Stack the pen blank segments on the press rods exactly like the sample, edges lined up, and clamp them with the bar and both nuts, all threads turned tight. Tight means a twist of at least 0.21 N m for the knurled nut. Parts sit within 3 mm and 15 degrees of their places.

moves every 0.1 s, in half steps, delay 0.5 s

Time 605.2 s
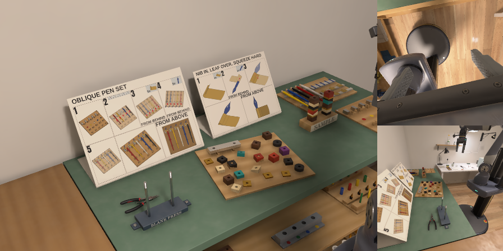C531 R618626484500600500577500564110e599565402

hold
B505502500
B516508500
B529515500
B540520500
B545521500
B541519500
B532516500
B519510500
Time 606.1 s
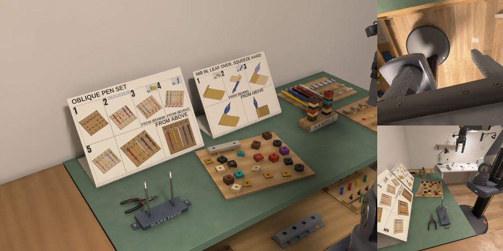C531 R612626487499600500577500564110e592565405

hold
hold
hold
hold
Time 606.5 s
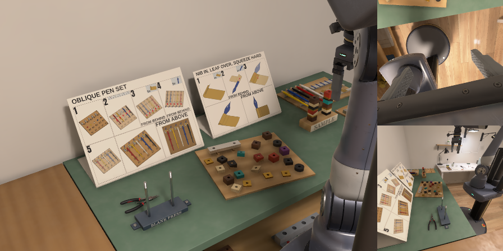C531 R594626496500600500577500564110e574565413

hold
hold
hold
R489514504498500498496
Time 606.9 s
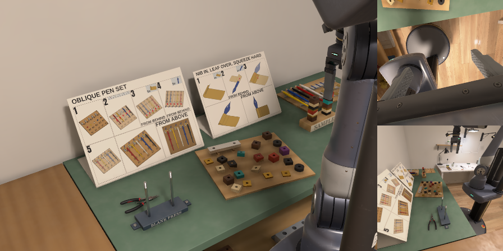C531 R593626496500600500577500564110e573565414

R473530509495502497489
R458548513493504493500
R446562516490504492492
R438568517488504492500
R438568519488504492492
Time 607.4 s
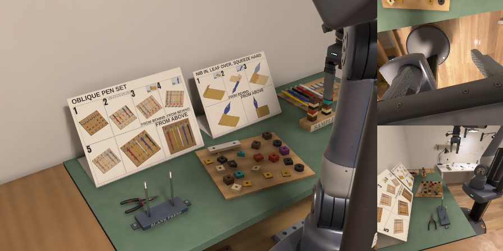C531 R592626497500600500577500563110e573565414

R436568519488504492500
R436568519488506492492
R438568517489506494500
R438568517489504494492
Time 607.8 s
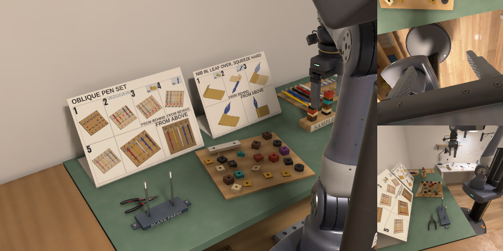C531 R583636499504600495579500562091e575565418

R436570519488504492500
R436568519488504492492
R436568517489504494500
R436566517489506494493
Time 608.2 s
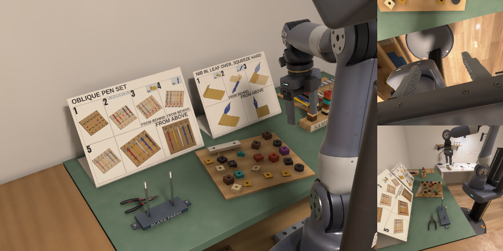C531 R569652503511598485581500559075e574565433

R438566519489506494500
R438568519489504494492
R438568517489504494500
R436566515489504494492
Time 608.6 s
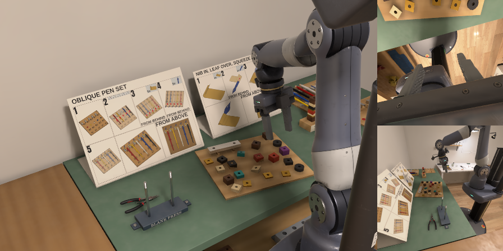C531 R553669507518595474583499556059e564571455

R436566517489504494500
R442562516489506494496
R453550512491504495500
R467536508493502497500
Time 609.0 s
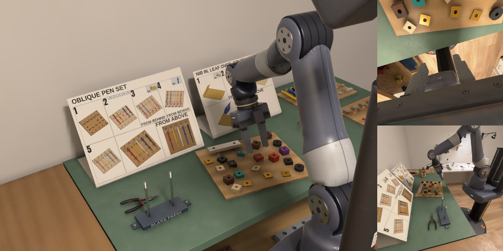C531 R539685511522591465585500553044e553582472

R484516503
hold
R502498500
hold
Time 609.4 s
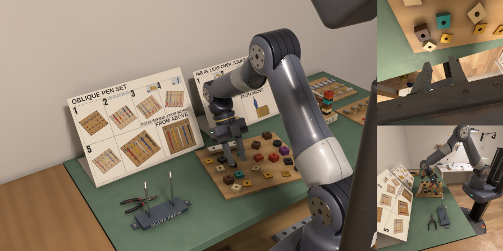C531 R527697514525587457587499550032e544593482

hold
hold
hold
R504496497
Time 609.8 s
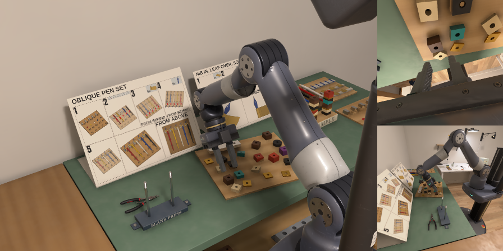C531 R522702515526585454587499549032e540599485

hold
R502498500
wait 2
R499514496
R499530494
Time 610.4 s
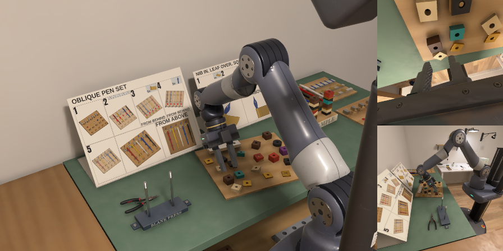C531 R522702515526585454587500549032e540598485

R499542494500502500500
R499546496
R501538496
R502524498
hold
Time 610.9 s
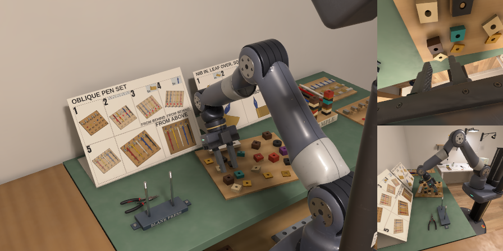C531 R522705515526585454587500549032e539600486

R502502500
R502500498500500500467
R502498498
hold
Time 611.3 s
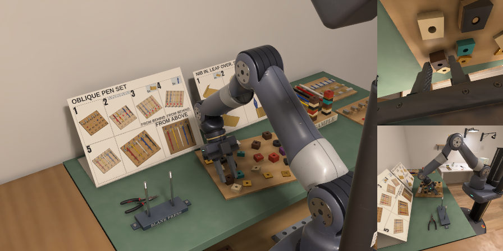C531 R522713515526585454588500548032e538604489

hold
hold
hold
R502480500
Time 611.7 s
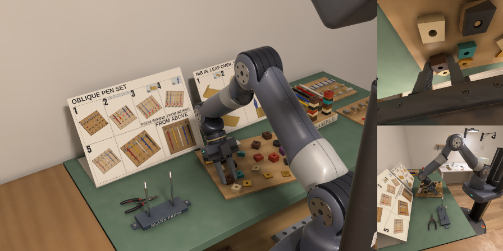C531 R522714515526585454588500548026e538605489

R498460498
R482442489
R464430478
R448428470500498500500
R440434468
R435440467
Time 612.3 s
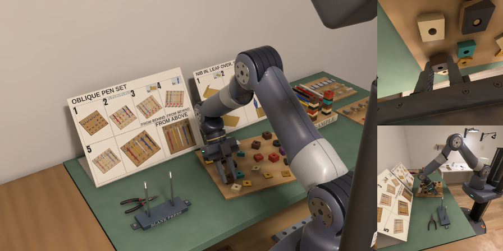C531 R522711515526585454588500548025e538602488

R435438465498498500500
R435438465
R435440465
R433444463
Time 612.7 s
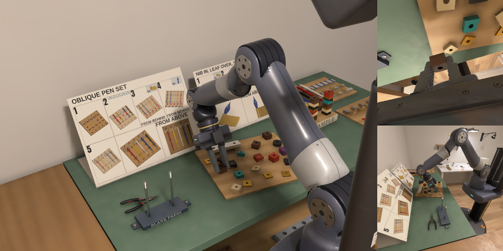C531 R514698511526585454587499549025e537597481

R431448463500498502500
R426458462
R422468459
R419480457
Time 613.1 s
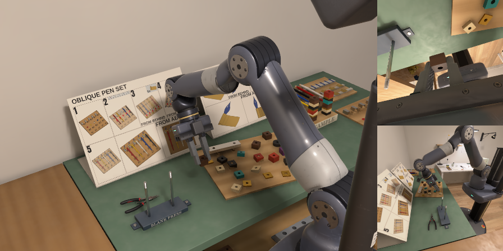C531 R498683502527585454587499550025e531593472

R419492457500498500500
R422502459
R426508462
R453518474498500500500
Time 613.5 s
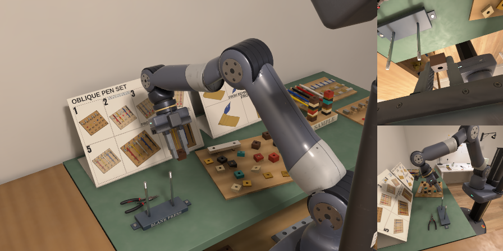C531 R481673494527585455586500551025e524594467

R480526487
R495518497
R502506500500500502500
hold
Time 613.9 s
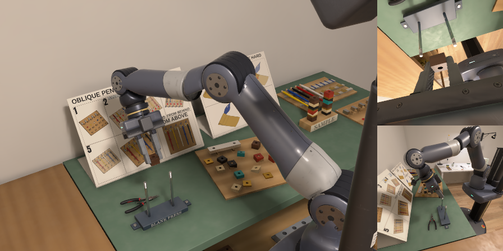C531 R465672486528585455585499552025e516600465

hold
hold
hold
R508498490
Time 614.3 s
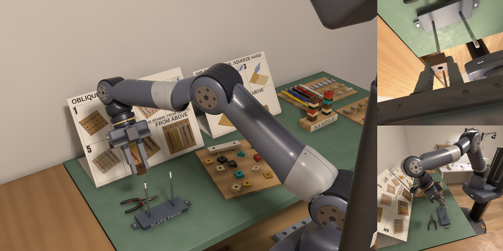C531 R458676482528585454585500552025e511605465

R515500479
R516502475
R516504475
R511508484
R507510493
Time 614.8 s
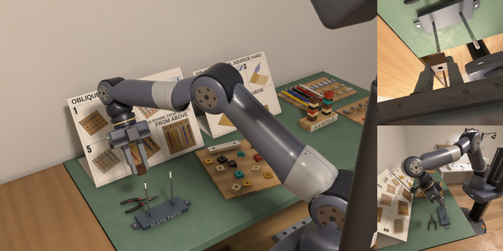C531 R458676482528585455585500552025e511605465

hold
hold
R502498500
hold
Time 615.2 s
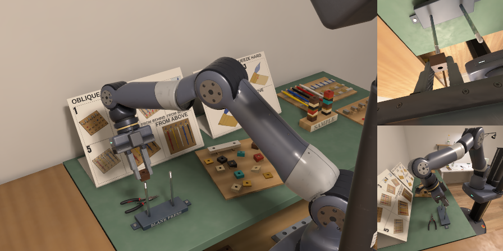C531 R461678477528585455585500552025e514600462

hold
R504500499
R504504499
R502508500
R502514500
R502522500
R502534500
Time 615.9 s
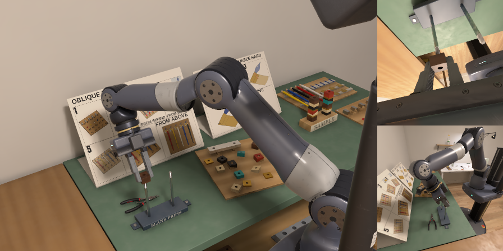C531 R461679476528585455585500552025e514600461

R502552500
R502566500
R502576500
R502576500
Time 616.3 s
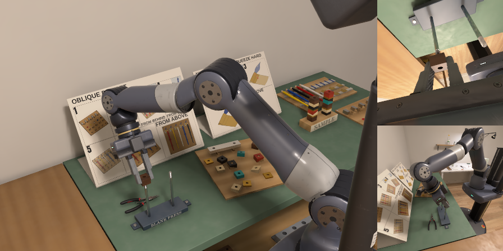C531 R461681476528585455585500552025e513601462

R502570500
R502564500
R502546500
R502526500
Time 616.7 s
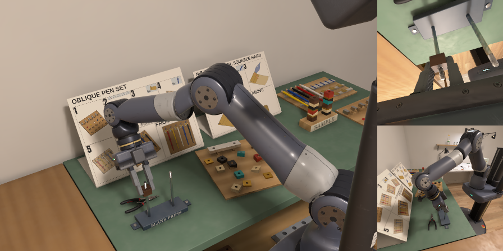C531 R461695476528585454585500552025e509607464

R502510500
hold
hold
R502498500500500500510
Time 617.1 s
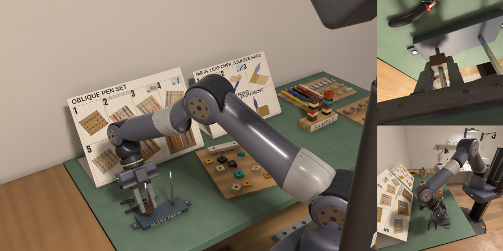C531 R461709476528585455585500552025e506613466

R502498500500500500509
hold
hold
hold
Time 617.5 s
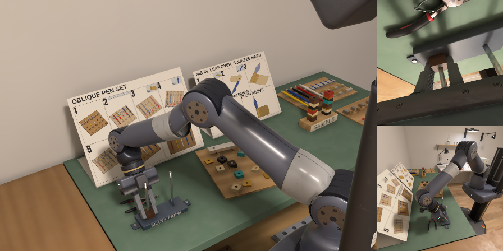C531 R461712476528585455585500552025e506615466

hold
R496482511
R490462524
R486442539500496500500
R493432552500492500500
R527448560500484500500
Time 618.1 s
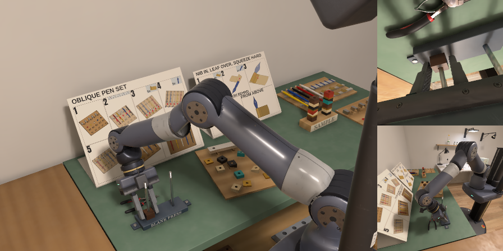C531 R461712476528585455585500552034e506615466

R565470560500472500500
R587486558500466500500
R592496553500464500500
R597500546500464500500
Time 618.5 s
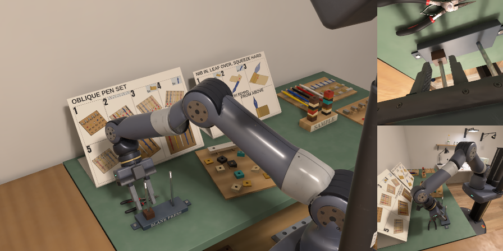C531 R458703483529585455584500554034e506616469

R598502540500464500500
R602506535500464498500
R604508529502464498500
R605508522502464500500
